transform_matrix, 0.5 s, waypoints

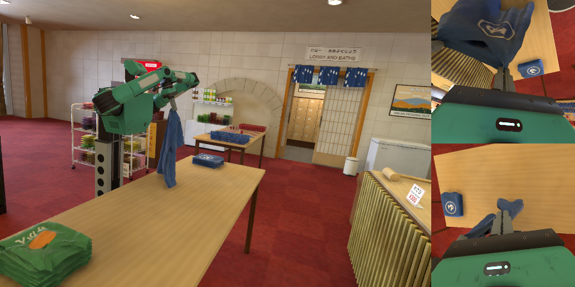R 531 -176 490, 32 19 -93, 14 -98 -15, 3. L 462 -57 489, 33 19 -93, -71 70 -11, 3. Base. Camera 1246 -1415 593, -33 92 -20, 93 35 10
right matrix: 0.936 0.142 0.323 0.531 0.084 -0.979 0.188 -0.176 0.343 -0.149 -0.928 0.490; gripper: 0.003
left matrix: -0.624 -0.709 0.329 0.462 -0.692 0.697 0.189 -0.057 -0.363 -0.109 -0.925 0.489; gripper: 0.003
base: 0.000 0.000 0.000

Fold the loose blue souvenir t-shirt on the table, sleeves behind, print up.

right matrix: 0.905 0.260 0.337 0.489 0.180 -0.951 0.251 -0.214 0.386 -0.167 -0.907 0.520; gripper: 0.002
left matrix: -0.530 -0.776 0.343 0.406 -0.744 0.619 0.251 -0.102 -0.407 -0.122 -0.905 0.518; gripper: 0.002
